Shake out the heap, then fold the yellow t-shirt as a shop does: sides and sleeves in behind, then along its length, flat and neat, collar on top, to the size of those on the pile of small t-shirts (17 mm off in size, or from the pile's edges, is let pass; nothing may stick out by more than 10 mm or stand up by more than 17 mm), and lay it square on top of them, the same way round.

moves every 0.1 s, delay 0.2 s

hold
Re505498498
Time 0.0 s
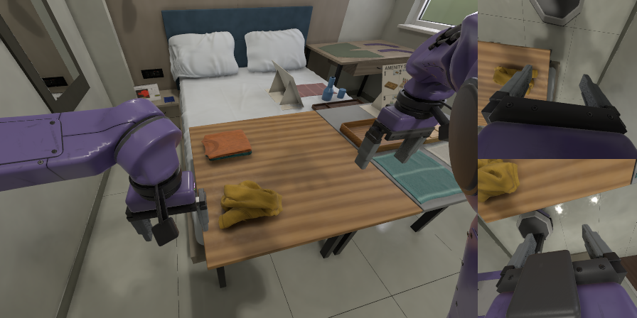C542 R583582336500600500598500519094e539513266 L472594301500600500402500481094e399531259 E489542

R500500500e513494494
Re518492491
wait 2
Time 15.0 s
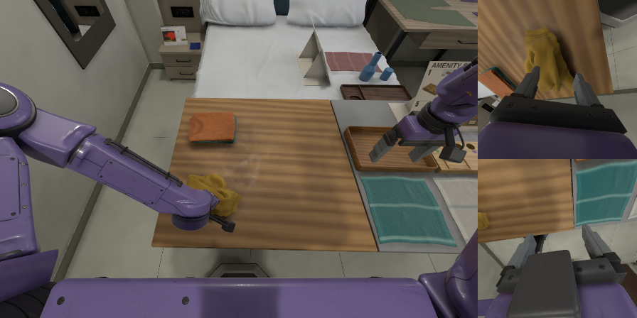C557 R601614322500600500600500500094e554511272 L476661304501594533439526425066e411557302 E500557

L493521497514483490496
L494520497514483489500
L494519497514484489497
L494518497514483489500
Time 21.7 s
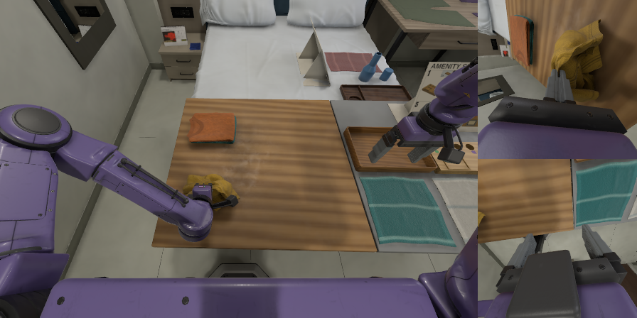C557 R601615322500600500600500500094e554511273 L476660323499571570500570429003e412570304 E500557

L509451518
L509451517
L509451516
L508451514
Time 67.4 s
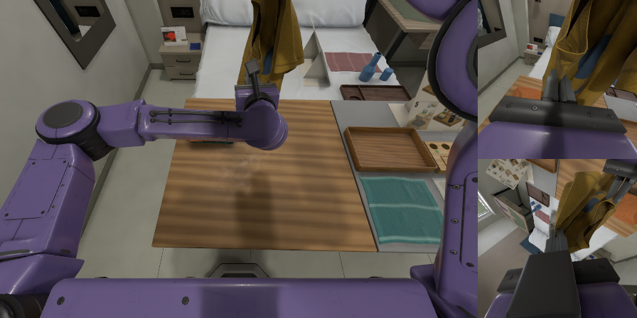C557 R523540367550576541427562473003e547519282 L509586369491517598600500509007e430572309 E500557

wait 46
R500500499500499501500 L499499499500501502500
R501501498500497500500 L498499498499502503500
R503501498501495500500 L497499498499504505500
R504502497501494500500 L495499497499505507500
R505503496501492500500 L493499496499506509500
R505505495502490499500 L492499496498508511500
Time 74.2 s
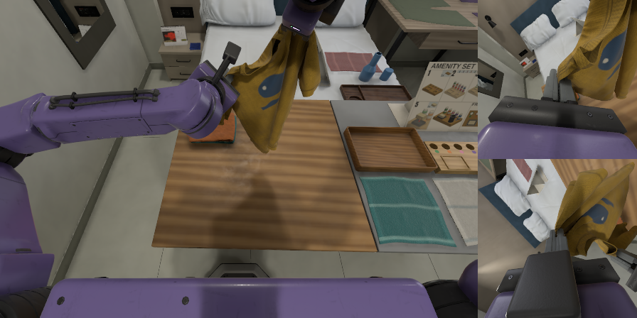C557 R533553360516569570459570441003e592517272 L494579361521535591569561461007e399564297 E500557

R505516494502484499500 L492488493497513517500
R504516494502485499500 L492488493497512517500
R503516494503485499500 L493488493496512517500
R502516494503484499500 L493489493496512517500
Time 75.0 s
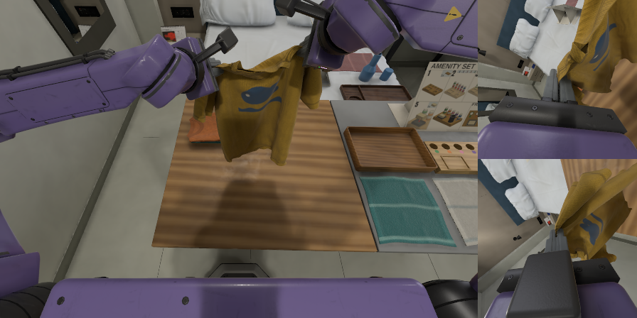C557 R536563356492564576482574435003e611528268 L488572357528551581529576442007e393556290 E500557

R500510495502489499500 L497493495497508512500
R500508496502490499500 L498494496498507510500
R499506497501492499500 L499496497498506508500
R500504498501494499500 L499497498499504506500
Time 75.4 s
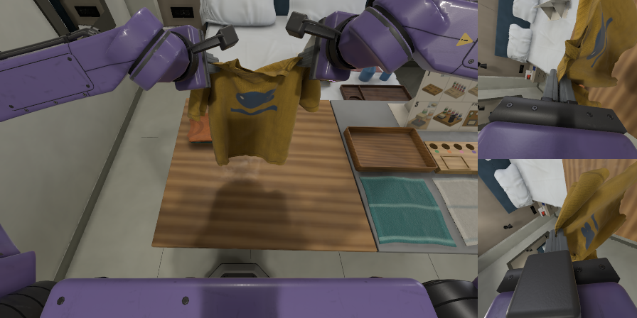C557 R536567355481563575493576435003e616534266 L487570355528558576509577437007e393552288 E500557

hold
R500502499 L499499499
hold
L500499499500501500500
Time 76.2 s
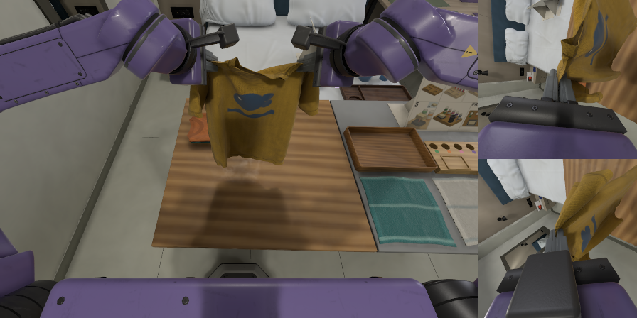C557 R536569354476562575499577436003e619537265 L487568354527562574499577436007e393550288 E500557

hold
hold
hold
hold
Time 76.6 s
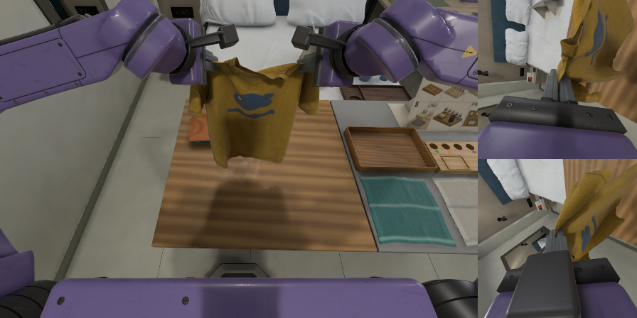C557 R536569354476562575499577436003e619537265 L487569355528562573499577436007e393550288 E500557

hold
hold
hold
hold
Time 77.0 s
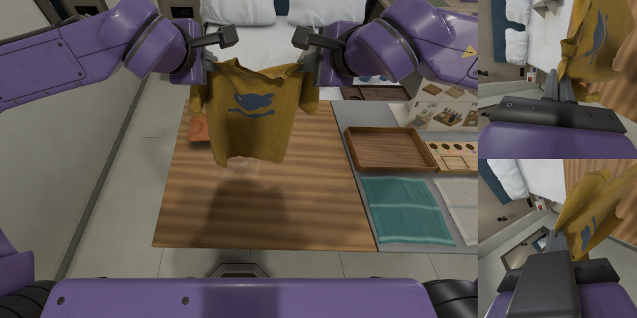C557 R536569354476562575499577436003e619537265 L487569355528562573499577436007e393550288 E500557

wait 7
R500498498496501499500 L500498498497499501500
R500496496493502498500 L499496496493499501500
R500493494489503497500 L499493493489499502500
R499491492486504496500 L499491492485499502500e510490504
R499490491484504495500 L499491490484498502500e512489505
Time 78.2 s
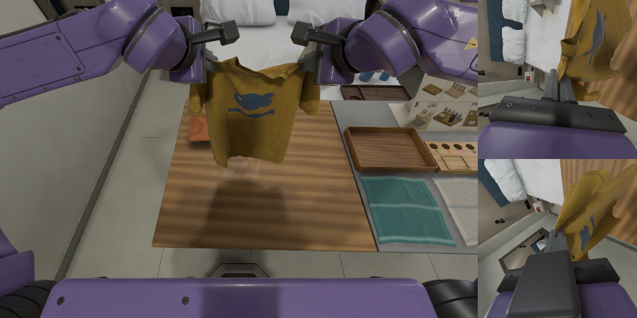C557 R536568353477566572499574432003e618536266 L486568354527565571499574433007e394550288 E500557

R499490490483504495500 L499491490483498502500
R499492491484504496500 L499491491485498502500
R499489494486503497500 L499488494487499502500
R500471504491502498500 L500471505491499502500
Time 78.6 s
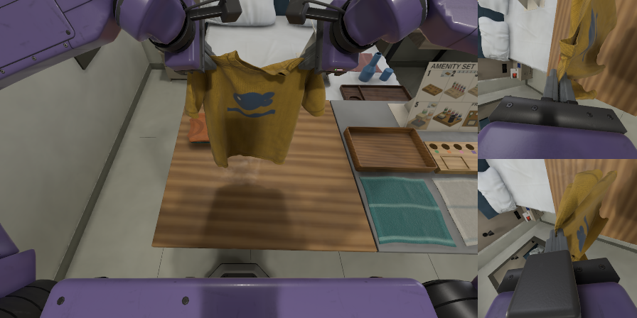C557 R536566351484578561499561421003e613530267 L486565351524577559499561421007e397546289 E500557

R500460511 L500461511
R500500493 L500501494
R499556469 L500556468
R499574461 L499573461
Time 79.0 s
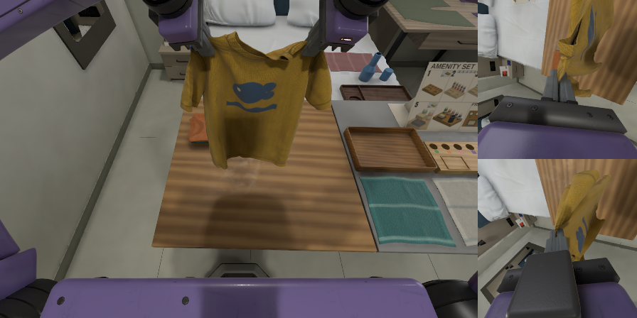C557 R536557352487584553498553415003e607525269 L486557352522583552499553415007e402541290 E500557

R499550472
R500489504 L500489504e503499502
R501433537 L501434537
R500415548 L501415548
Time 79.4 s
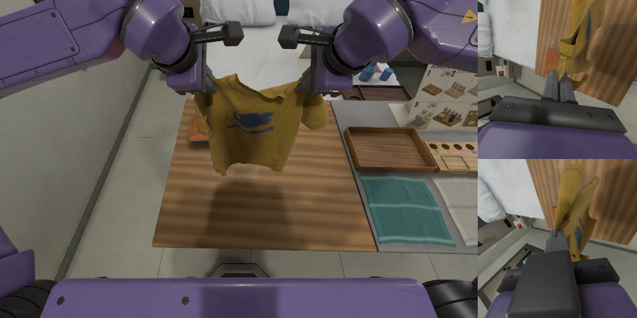C557 R536575343487584553498553416003e613530267 L486574343521583552498553416007e396547289 E500557

R499436536 L501436535
R499490505 L500489505
R499550470 L499549470
R499584450 L499584451
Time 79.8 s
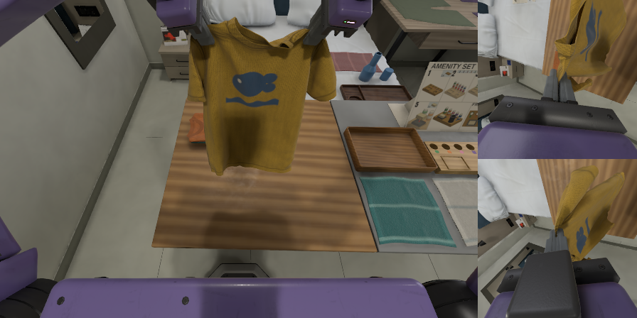C558 R536554354487584552498552415003e605524269 L486553355521583551499552415007e405539290 E500557

R499572457e526519488 L499572457
R499538476 L500539477
R499505499 L500505499
R500486512 L500486512
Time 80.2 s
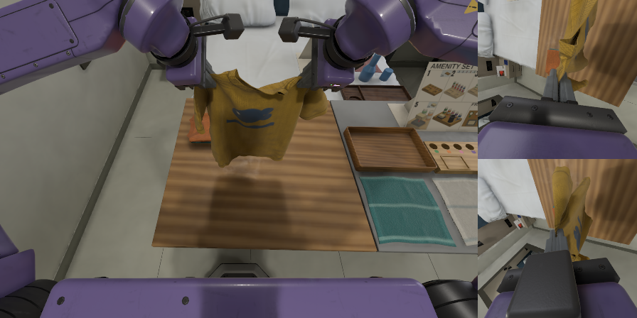C557 R536574343487583554498554416003e612529268 L486574344521583552499554416007e397546289 E500557

R500480515 L500480514
R500482511 L500482511
R500488505 L501488506
R500493502
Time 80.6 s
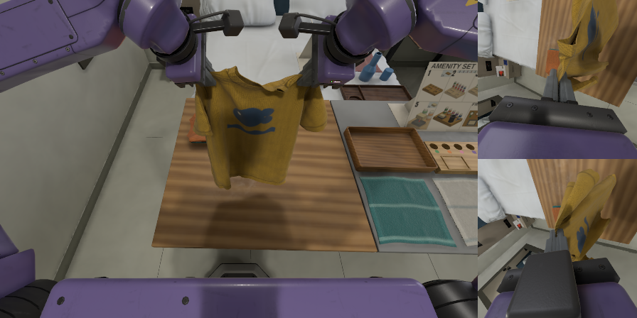C557 R536571345487584553498553415003e611528267 L486571346521583551499553415007e397546289 E500557

hold
hold
hold
hold
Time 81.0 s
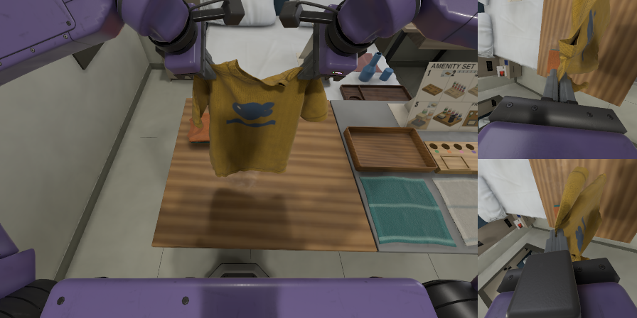C557 R536569346487584553498553415003e610527268 L486569347521583551499553415007e399545289 E500557

hold
hold
hold
hold
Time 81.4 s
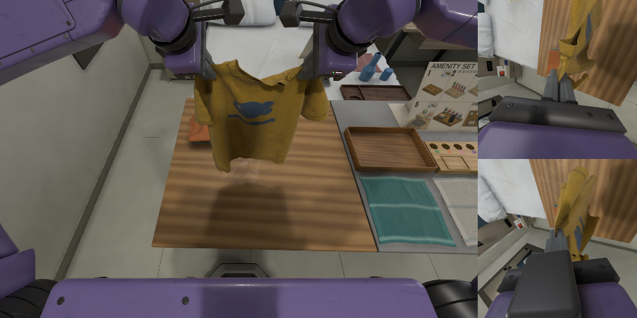C557 R536569346487584553498553415003e610527267 L486569347521583552499553415007e399545289 E500557

hold
hold
hold
hold
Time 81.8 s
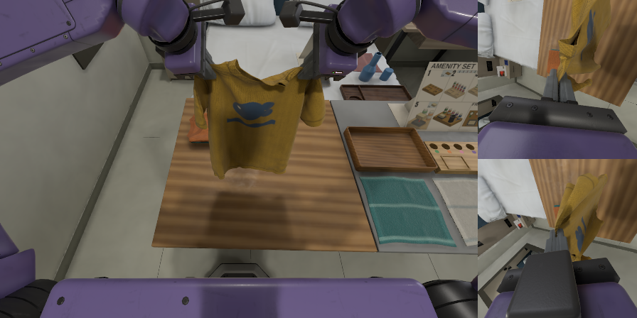C557 R536569346487584553498553415003e610527267 L486569347521583552499553415007e399545289 E500557

hold
hold
hold
hold
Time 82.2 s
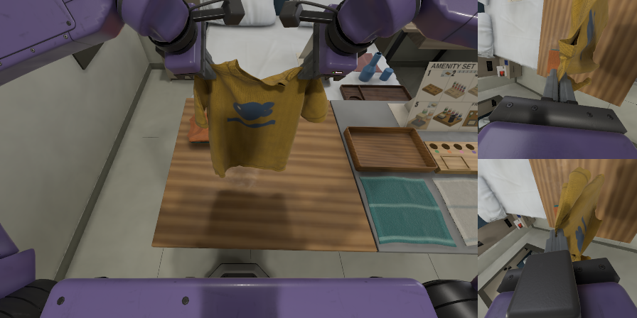C557 R536569346487584553498553415003e610527267 L486569347521583552499553415007e399545289 E500557

hold
hold
hold
hold
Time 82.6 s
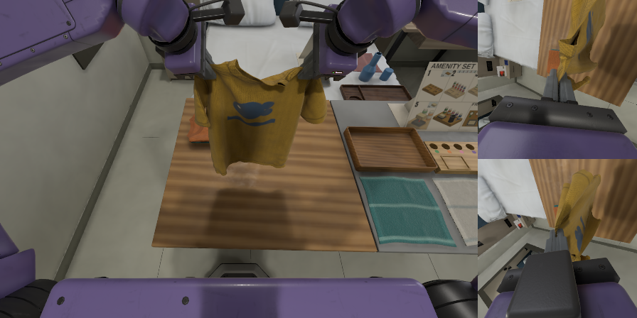C557 R536569346487584553498553415003e610527267 L486569347521583552499553415007e399545289 E500557

hold
hold
hold
hold
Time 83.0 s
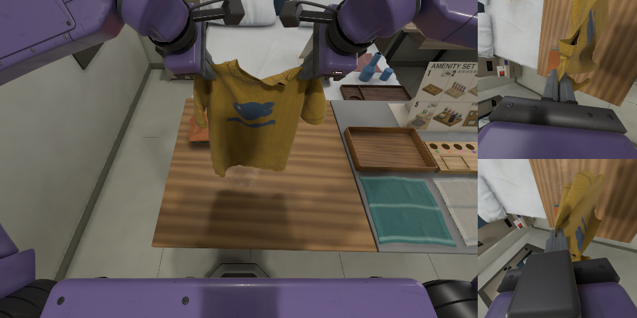C557 R536569346487584553498553415003e610527267 L486569347521583552499553415007e399545289 E500557

hold
hold
hold
hold
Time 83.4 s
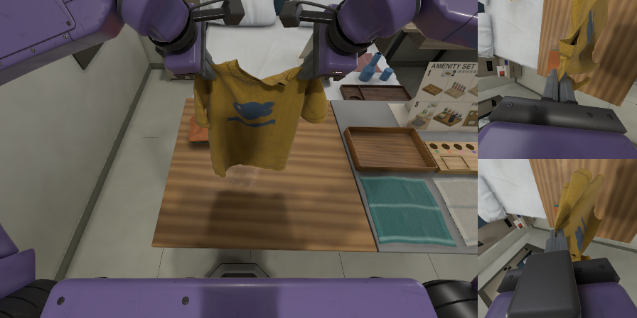C557 R536569346487584553498553415003e610527267 L486569347521583552499553415007e399545289 E500557

hold
hold
hold
R500503500 L499502500e499506501
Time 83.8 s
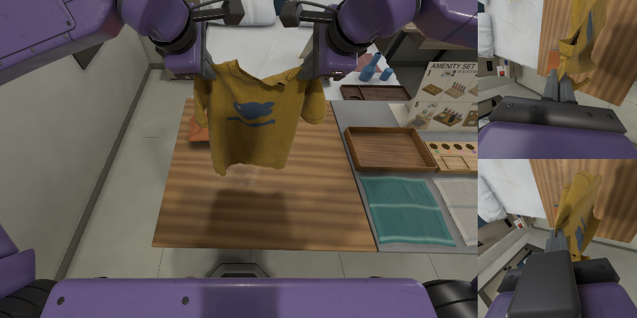C557 R536569346487584553498553415003e610527267 L486569347521583552499553415007e399545289 E500557

R500509500e500509500 L499509500e499513501
R500519500e500518500 L500518500e499521501
R500527500e501525500 L500527500e499527500
R500534500e501530501 L500534500e498531500
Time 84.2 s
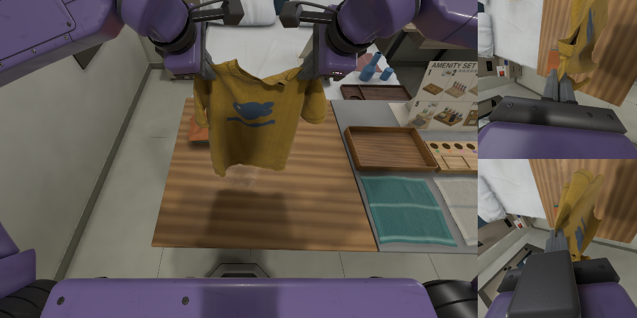C557 R536569346487584553498553415003e610527268 L486569347521583552499553415007e398545290 E500557

R500534500e501531501 L500534500e498532500
R500532500e501530500 L500532500e499531500
R500529499e500529500 L500529500e499530500
R500528499e500528500 L500528499e499529500
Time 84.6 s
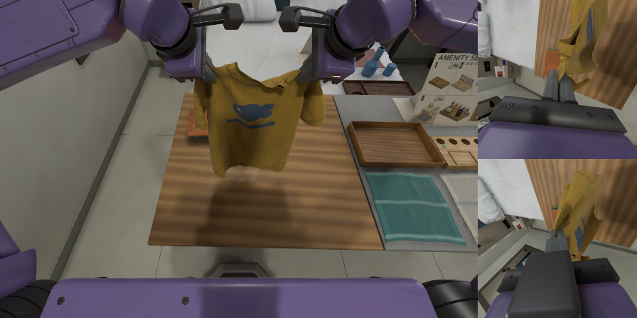C557 R536570346487584553498553415003e610527268 L486570347521583551498553415007e398545290 E500557

R500525499e500527500 L500525499e500527499
R500519500e499524499 L500518499e501523499
R500510500 L500510500e501514499
hold
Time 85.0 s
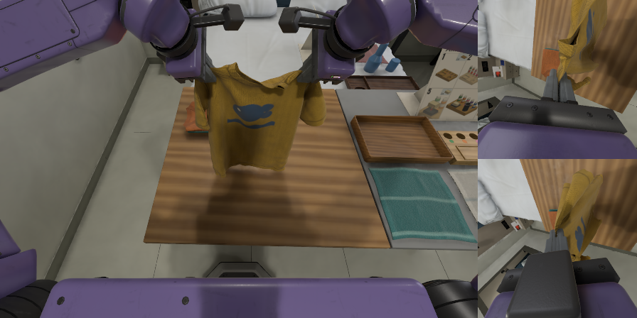C557 R536570346487584553498553415003e611527268 L486570347521583552499553415007e398545290 E500557

hold
hold
hold
hold
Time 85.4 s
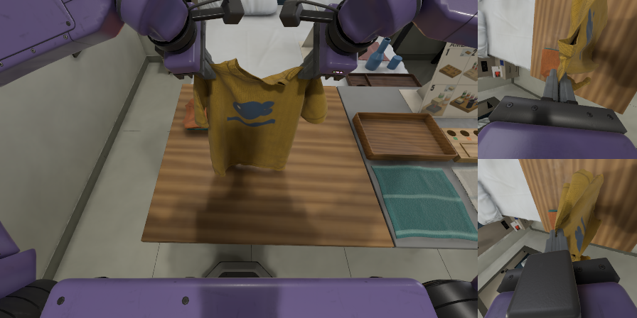C557 R536568346487584553498553415003e610527267 L486568347521583552499553415007e399545290 E500557

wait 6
R498500500500499500500 L498500498500499499500
R495500501500497500500 L495500497500498499500
R491500501501495501500 L491500494500496499500
R488500502501493501500 L488500493499494499500
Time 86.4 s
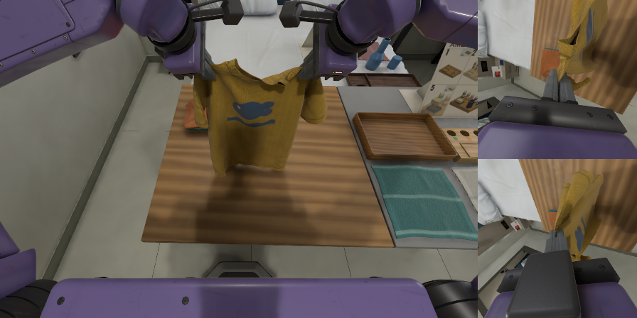C557 R536569346487584553499553415003e610527267 L486569347522583552499553415007e398545289 E500557

R485500502502492501500 L485500490499492499500
R482500503502490501500 L482500488499490499500
R478500504503488501500 L479500485499489499500
R474500505503487501500 L476500483499487499500
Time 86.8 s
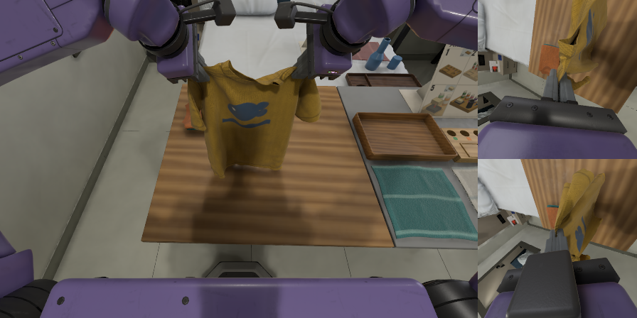C557 R532569347482583553504554416003e610528269 L482569344519583552505552415007e396546288 E500557

R472500506503486502500 L475500481498486498500
R470500507503485502500 L474500480498485498500
R468500509504484502500 L475500478498485498500
R467500509504484502500 L475500477498485498500
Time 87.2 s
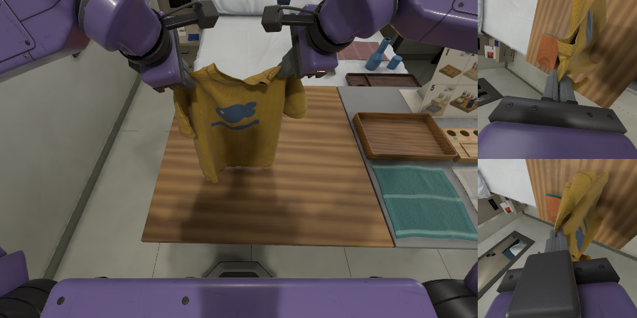C557 R524569349474581552515557419003e608528272 L474569339513583554518551416007e392545283 E500557

R465500510504484502500 L476500476498485498500
R464500510504484502500 L478501476498485498500
R463500511504484502500 L479501476499484499500
R461500511504484502500 L481501476498484499500
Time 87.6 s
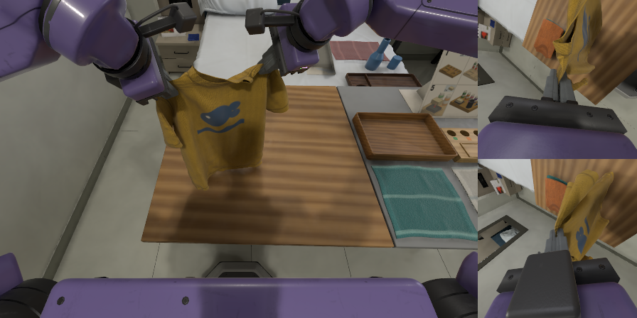C557 R513569352464579550528560425003e604530278 L466569332506584554533549420007e387545278 E500557

R460500510504484502500 L482500476498485499500
R459499510504484502500 L483500476498485498500
R458500509504485501500 L484500477499485498500
R456500509504485501500 L485500478499484498500
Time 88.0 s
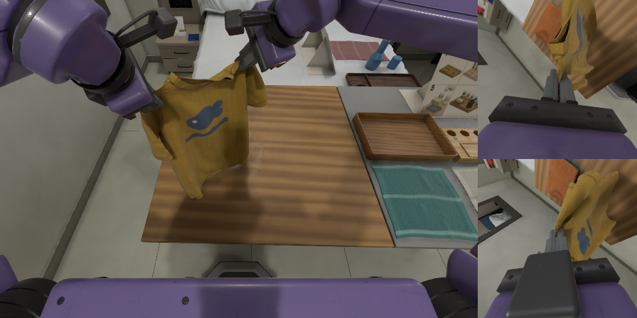C557 R501569355454576546539564434003e598531285 L460569324498585553547547426007e384545273 E500557

R455500507504484502500 L487500479498484498500
R455500506504484502500 L488500480498485498500
R455499505504484502500 L488500482498485498500
R455500504504485502500 L488500483498485498500
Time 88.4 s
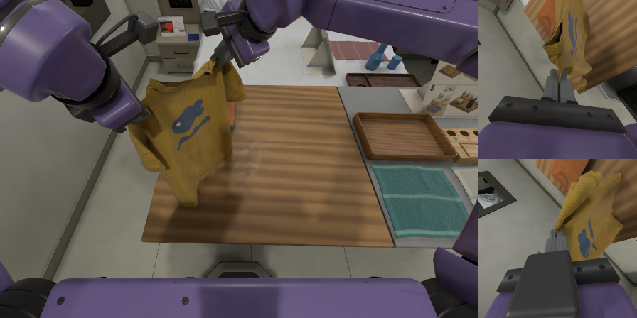C557 R487569358446574540549567444003e590534292 L456569317492586551561545434007e382544270 E500557

R454500502504484502500 L488500484498485498500
R454500500504484502500 L488500485498485498500
R455500499504484502500 L487500486499484498500
R455500498503485502500 L487501487499484499500
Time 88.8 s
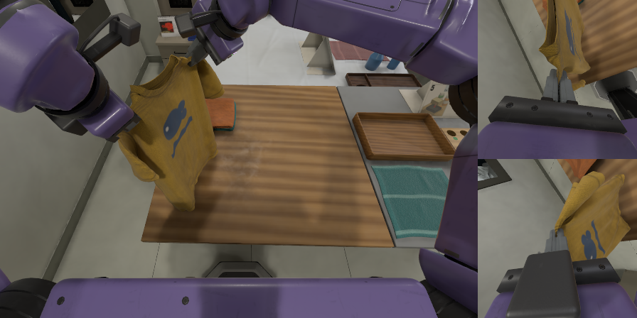C557 R472569359438571532557569456003e580538298 L452569312486587547572542445007e381543267 E500557

R457500498503485502500 L487501488499485499500
R459500497504485502500 L487500490498486498500
R463500497504486502500 L487500492498487498500
R467500496503488502500 L488500493499488498500
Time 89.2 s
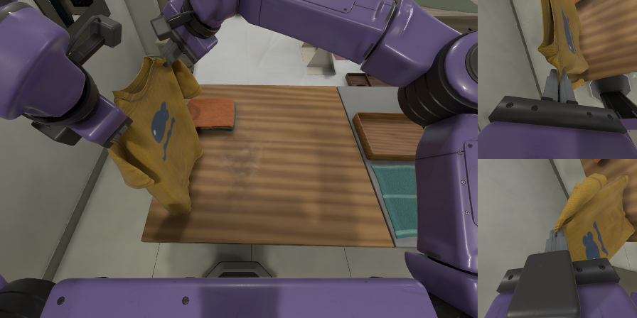C557 R458569359432569523562572469003e568542303 L448569308479588543581540457007e380543265 E500557

R472499497503490502500 L489500494499489499500
R477500497502492501500 L491500494499491499500
R482499497502493501500 L493499496499493500500
R486500498501495501500 L495500497499495500500
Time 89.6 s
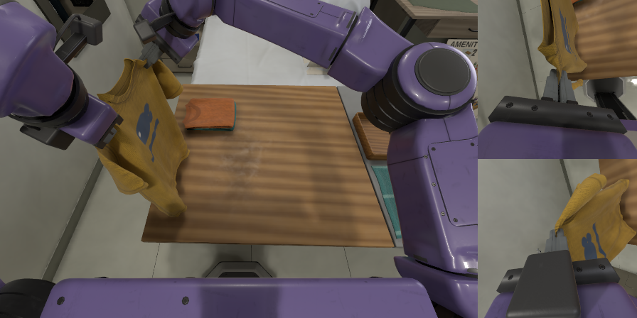C557 R447569358428568516565574480003e558546304 L444569305476589539587538468007e379543263 E500557

L497500498500497500500
R496500500501498500500
hold
hold
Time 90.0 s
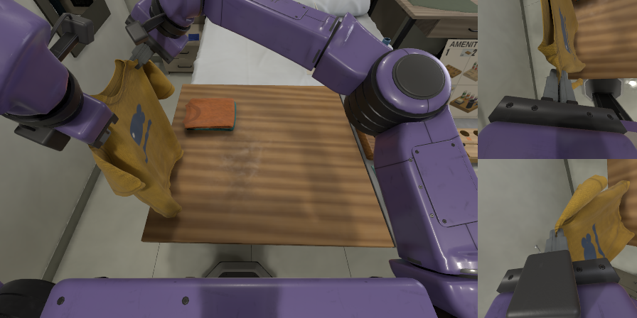C557 R443569357427567513565574484003e553548304 L442569305474589537589537472007e379543262 E500557

L500499500
hold
hold
hold
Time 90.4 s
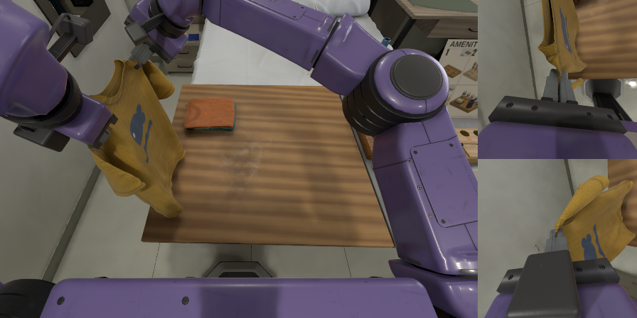C557 R443569357427567513565574485003e552548304 L442569304474589537589537473007e379543262 E500557

hold
hold
hold
hold
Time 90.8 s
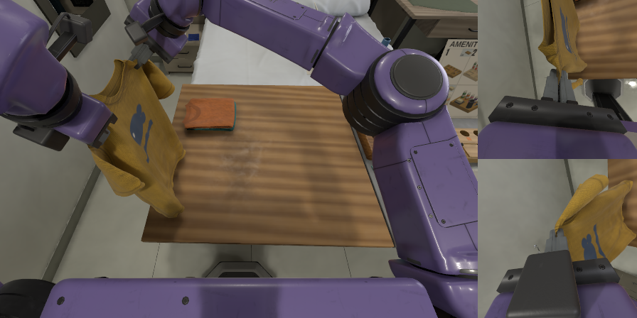C557 R443569357427567513565574485003e552548304 L442569305474589537589537473007e379543262 E500557

hold
hold
hold
hold
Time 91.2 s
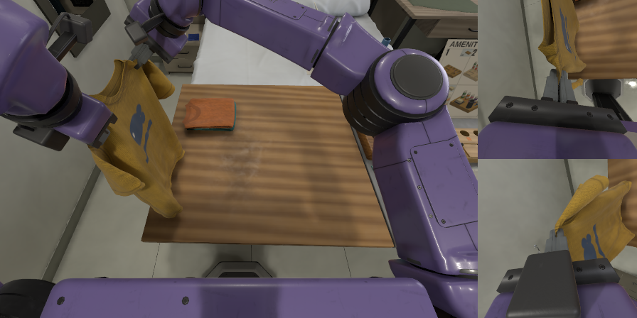C557 R443569357427567513565574485003e552548304 L442569305474589537589537473007e379543262 E500557

hold
hold
hold
hold
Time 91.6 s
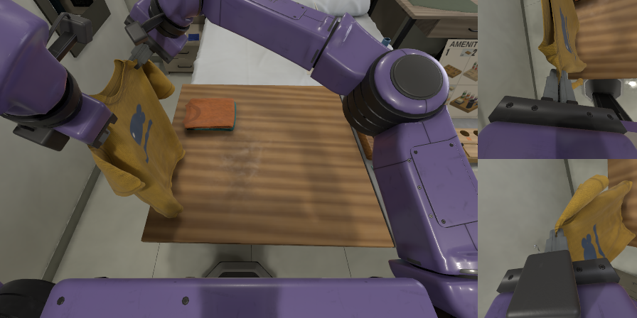C557 R443569357427567513565574485003e552548304 L442569305474589537589537473007e379543262 E500557

hold
R500503500 L500504500
R501508500500500499500 L501508500
R502514500 L501514500500499499500
R503519500499500498500 L503519500
R504523500499500497500e503503502 L504523500499499498500e498513508
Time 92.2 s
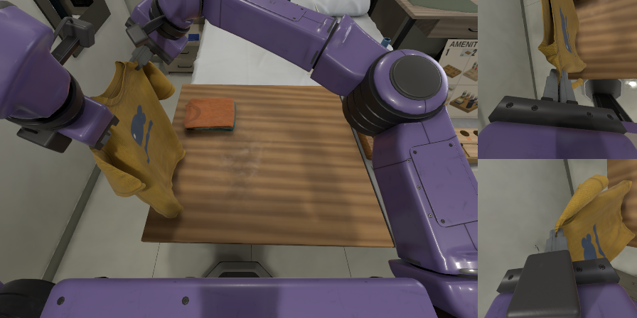C557 R443570357427567513566574485003e552549305 L442571305474589537589537473007e379544262 E500557

R506525500499499496500 L507524500
R513524501499499496500 L513524500499499498500
R520523500499499495500 L520523500
R529521500499499495500 L529520500499499498500
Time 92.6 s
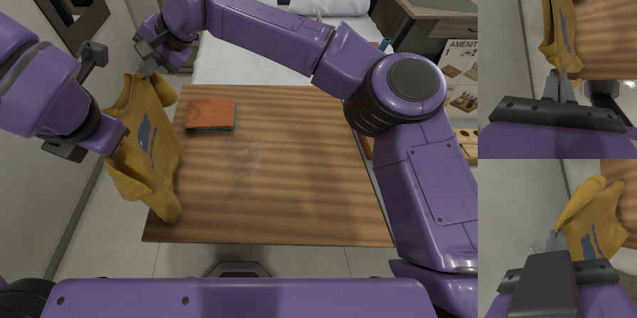C557 R444578357429570512568572484003e553550305 L443578305475590536590536473007e378547264 E500557

R536519500499499495500 L536518500499499498500
R538518501498500495500 L539518500
R538519500498500495500 L538519500499499498500
R535521500498499495500 L535521500499499497500
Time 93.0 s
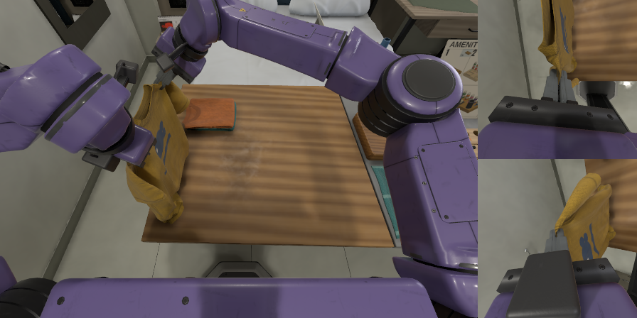C557 R453584357433573511572568484003e559551306 L452584305476591535591534474007e382546272 E500557

R533523500499499495500 L533523500
R532525500499499495500 L531524500499499497500
R531525500499499495500 L531525500
R531526500498499495500 L531525500499499497500
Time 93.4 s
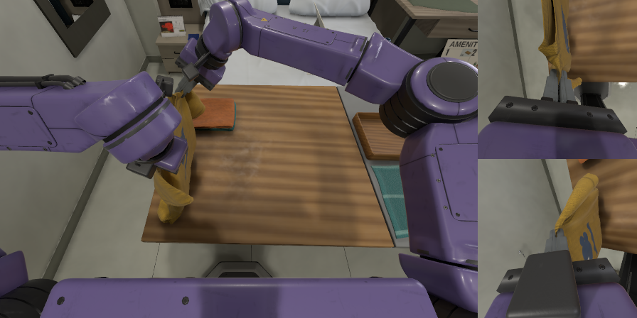C557 R464591358437577509575564483003e569552307 L463591305478591534592532475007e391546283 E500557

R530526500498500495500 L531526500
R530526500498500495500 L530526500499499497500
R529526499499500494500e517502497 L529527499
R529526499499499494500e516502497 L529527499499499497500e527518522
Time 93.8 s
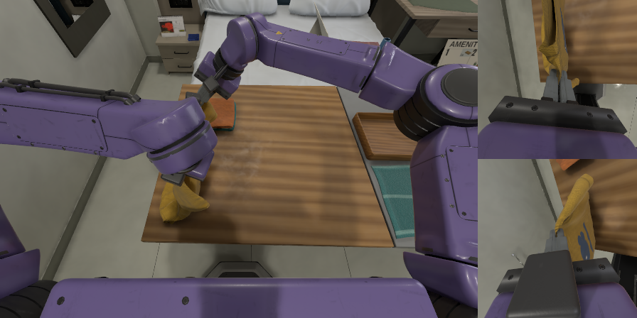C557 R474599358441580508578560483003e575554306 L473599305479592533592529476007e400548292 E500557

R529527499499499494500e515503497 L529527499e528519521
R529527499499499495500e515505497 L529527499
R528528499498499495500e514506497 L528527499500499498500
R528528499498500495500 L528528499499499497500
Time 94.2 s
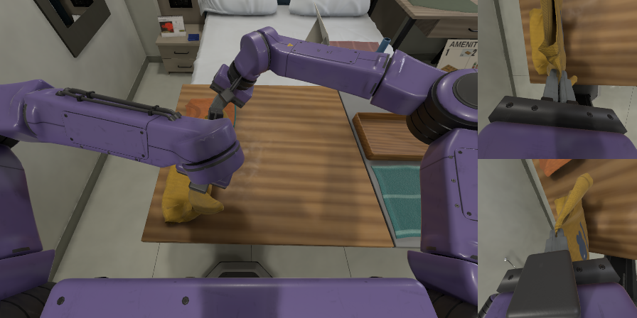C557 R483608358445584506582555483003e581555305 L483608305481593531593527476007e409553299 E500557

R528528499498500495500 L528528499
R527528500499500495500 L528528498499500497500
R527529499499499495500 L528528499499499497500
R527529499499499495500 L528528499
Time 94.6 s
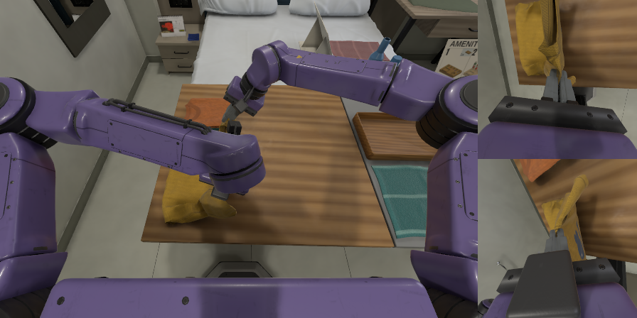C557 R492617357450586505585550482003e586557304 L492617305483594531594524477007e418558305 E500557

R528529499499499495500 L527528499499499498500
R528529499499500495500 L527529499500499498500
R527529499498500495500 L527529499500499497500
R527528499498500494500 L527529499
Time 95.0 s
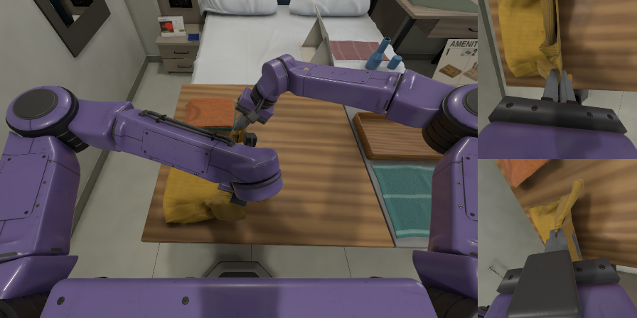C557 R501626357454589503587546482003e590560304 L500626305485594529595522478007e427564308 E500557

R527528500498499494500 L528528499499499497500
R528528500499499494500 L528528499
R528528500499500495500 L528528499499499497500
R529528499499500495500 L528527499
